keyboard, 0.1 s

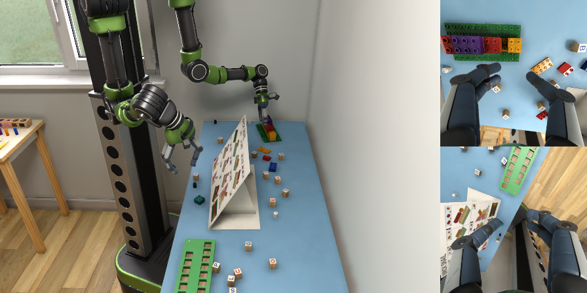R -132 605 878, 0 100 0, -90 0 -43, 43, tips 0 -31 145, 12 30 147, -12 30 147. L 193 833 1579, 10 99 -1, 7 -1 -100, 42, tips 0 30 146, 12 -29 147, -12 -29 147. Base. Camera 1693, -2 53 85, 100 3 0

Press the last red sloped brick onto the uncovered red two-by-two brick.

L> f2 s11 i1 e8
